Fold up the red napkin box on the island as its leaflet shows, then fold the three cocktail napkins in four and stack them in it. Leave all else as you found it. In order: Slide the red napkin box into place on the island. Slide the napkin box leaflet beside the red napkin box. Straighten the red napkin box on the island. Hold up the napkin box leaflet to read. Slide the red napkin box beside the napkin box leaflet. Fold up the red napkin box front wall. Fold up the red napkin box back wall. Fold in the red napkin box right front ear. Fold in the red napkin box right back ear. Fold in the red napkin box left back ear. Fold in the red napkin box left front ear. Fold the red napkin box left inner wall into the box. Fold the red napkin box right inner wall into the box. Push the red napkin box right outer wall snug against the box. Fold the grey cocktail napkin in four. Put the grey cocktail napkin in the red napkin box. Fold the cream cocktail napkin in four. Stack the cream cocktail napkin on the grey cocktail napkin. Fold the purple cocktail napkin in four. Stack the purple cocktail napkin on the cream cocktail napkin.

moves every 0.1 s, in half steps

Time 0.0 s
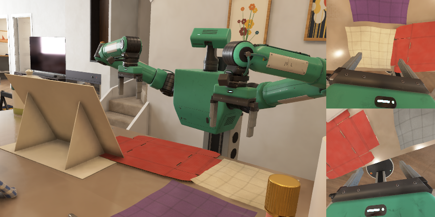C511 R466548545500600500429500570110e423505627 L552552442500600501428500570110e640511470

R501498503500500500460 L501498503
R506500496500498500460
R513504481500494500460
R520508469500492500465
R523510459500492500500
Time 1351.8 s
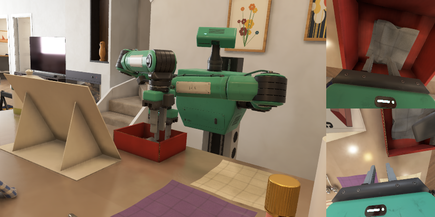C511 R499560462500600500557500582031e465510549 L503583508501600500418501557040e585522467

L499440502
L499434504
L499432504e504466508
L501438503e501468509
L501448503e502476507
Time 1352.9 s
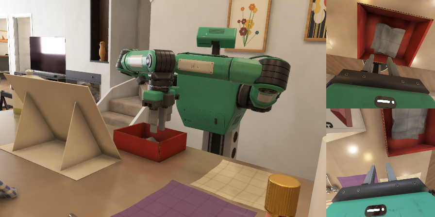C511 R499560462500600500557500582031e465510549 L503562508501600500418501557040e586511469

B500509500
B501523500
B502537500
B503548500
B503555500
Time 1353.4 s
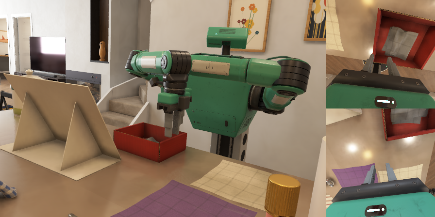C511 R513561452500600500557500582031e477510540 L516562497501600500418501557040e598511461

B503556500
B503550500
B502540500
B501525500
hold
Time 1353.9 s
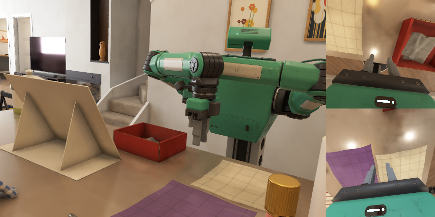C511 R530561438499600501557500582031e495510526 L534562484501600500418500557040e616511446

hold
hold
hold
hold
hold
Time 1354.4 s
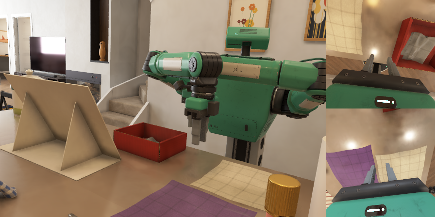C511 R529561439500600500557500582031e495510526 L533562484501600500418501557040e616511446

hold
hold
R499500504 L509498493500516500490
R501504503 L518498479500532500500
R504508501 L525498471500538500500
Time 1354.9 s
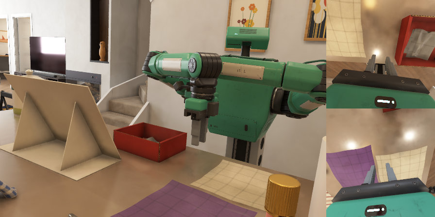C511 R529561439500600500557500582031e495511526 L535562481501600500428501569030e619512445

R504508501 L528500470500536500500
R501508503 L529500468500536500500
R501508503 L530498464500538500500
R501510503 L531498460500538500500
R501510503 L532500458500538500500e542514489
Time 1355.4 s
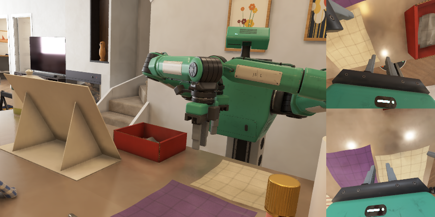C511 R530564439500600500557500582031e495512525 L543563471500600500456500590030e629517441

R501512503 L535500455498538499500e543510492
R501512503 L536500453498536499500
R501512503 L536502451500536500500
R501512503 L536502447500538500500
R501512503 L536502447500538500500
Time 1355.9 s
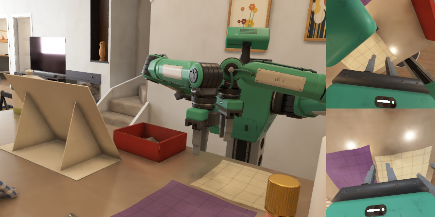C511 R530568439500600500557500582031e494514525 L553563457500600500489500599030e642521439

R501512503 L536504447498538499500
R501514503 L535504443498538499500
R501514503 L535504444500536500500e536510500
R499514502 L535506443500538500500
R499512502 L533506442498538499500
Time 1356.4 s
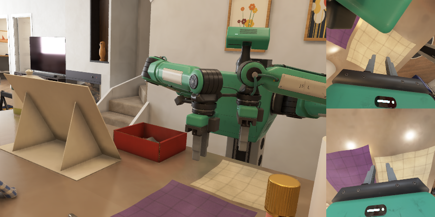C511 R530572438500600500557500582031e494516524 L563565441500600500524500597030e653525439

R501514504 L532510441498538499500
R501514504 L528510444500536500500
R499512502 L528510444500538500500
R501510503 L528510446498536499500
R501512503 L526512446498524499500
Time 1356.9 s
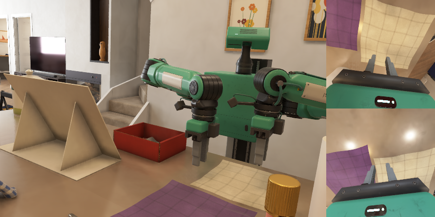C511 R531576438500600500557500582031e494518524 L571569426500600500554500584030e661530439

R501512504 L523514449498512499500
R499512504 L520518450e508506501
R499510504 L519518452
R499510502 L517518457
R501508503 L513522462
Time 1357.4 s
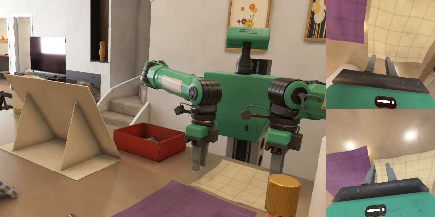C511 R531579438500600500557500582031e493520524 L576574412500600500557500582030e664532440

R501508503 L510524467
R499508504 L508526473
R499508504 L507528481500502500500
R499504504 L503526491
L501516498
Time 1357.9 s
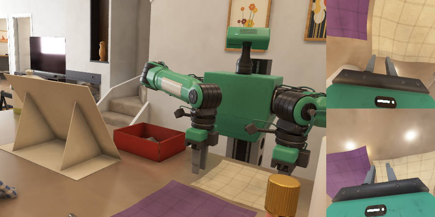C511 R531582438500600500557500582031e493521524 L578582406500600500558500582030e665536439

hold
R499500504
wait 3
L499496502
hold
L499496504
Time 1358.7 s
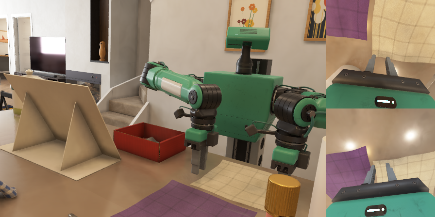C511 R531582438500600500557500582031e493521524 L578582406500600500558500582030e664536439

hold
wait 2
R499500504 L501500503
R498504506 L502504501
R499508504 L500508500
R499510504 L500510500
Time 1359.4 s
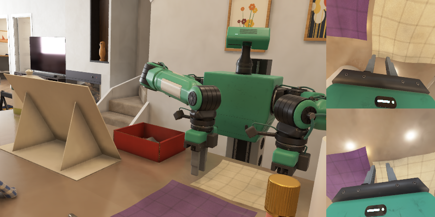C511 R530583438500600500557500582031e493521524 L578584406500600500558500582030e665536439

R499512502 L501512498
R499514504 L503514499
R499514502 L502514501
R499514502498502499500 L500514500
R501512504 L500514500498498499500
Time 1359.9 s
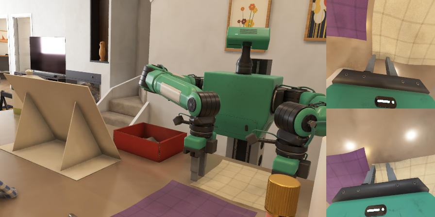C511 R530588438500600500558500581031e492524523 L579588405500600500558500582030e665538439

R499512504 L499512502e498502499
R499508504 L501508503e496498501
R501506503 L501504503
L501502503
R499496502
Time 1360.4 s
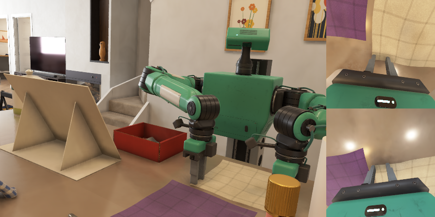C511 R530590438500600500558500581031e492525523 L579590405500600499557500582030e665538439

hold
L499498504
hold
R499502502 L499502502
R499506502 L499506502
R499508502 L499508504
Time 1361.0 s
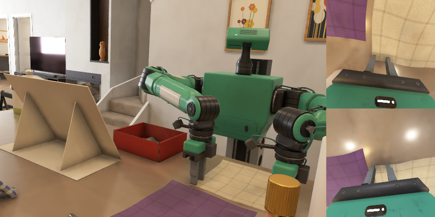C511 R530590438500600500558500581032e492526523 L579591405500600499557500582030e665539439

R499508504500500500497 L499510504
R499508504500500500496 L499510502
R499508502
hold
R497510501499500502497 L501510503500500500496
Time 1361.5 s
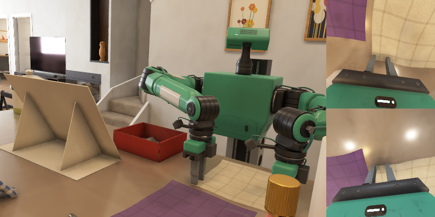C511 R530590439501600500558500581028e492526523 L579591405500600500557500582030e665539439

R499508502
R501508504499500502496 L501508504500500500495
R501508504 L502508505
R501508504500500500497 L502508505500500500496
R502508507 L504508508
